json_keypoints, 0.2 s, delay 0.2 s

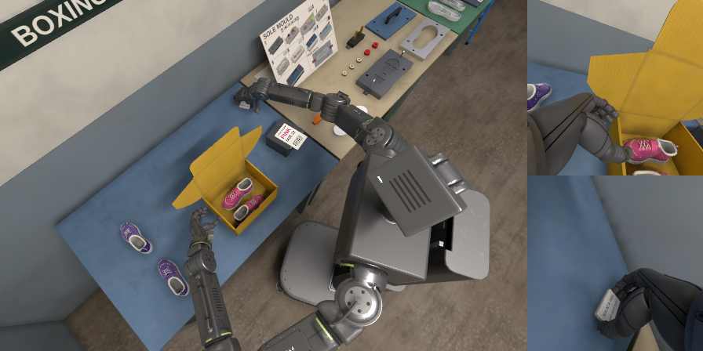R 612 -483 13, 1 -24 -97, 100 3 1, 48, tips 13 9 104, 17 69 105, 3 70 105, -10 66 102, -23 65 92. L 520 81 163, -23 -79 -57, -97 20 13, 49, tips 12 -8 105, 18 -70 106, 3 -70 106, -10 -71 103, -23 -72 92. Base. Camera 280 266 1084, 12 -38 -92, -95 -31 1
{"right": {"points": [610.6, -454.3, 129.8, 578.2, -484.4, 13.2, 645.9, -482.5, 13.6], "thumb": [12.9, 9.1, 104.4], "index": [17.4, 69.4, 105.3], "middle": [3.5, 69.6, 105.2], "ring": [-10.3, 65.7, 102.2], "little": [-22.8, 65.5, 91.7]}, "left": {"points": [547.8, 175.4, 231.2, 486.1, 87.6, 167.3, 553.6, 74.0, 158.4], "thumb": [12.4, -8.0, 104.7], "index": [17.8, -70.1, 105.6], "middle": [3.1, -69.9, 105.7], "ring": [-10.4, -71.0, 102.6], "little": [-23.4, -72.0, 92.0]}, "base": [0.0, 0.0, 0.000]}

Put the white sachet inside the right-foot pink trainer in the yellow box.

{"right": {"points": [610.7, -454.6, 128.9, 587.3, -484.4, 12.4, 636.4, -483.1, 12.6], "thumb": [13.7, 23.5, 102.5], "index": [17.4, 61.7, 104.4], "middle": [3.4, 62.5, 104.4], "ring": [-10.3, 62.7, 102.2], "little": [-22.7, 65.0, 91.7]}, "left": {"points": [547.9, 175.1, 231.2, 486.0, 87.4, 167.3, 553.9, 73.7, 158.4], "thumb": [13.1, -8.2, 104.7], "index": [17.8, -70.7, 105.5], "middle": [3.2, -69.9, 105.7], "ring": [-10.4, -71.1, 102.6], "little": [-22.8, -71.7, 91.9]}}
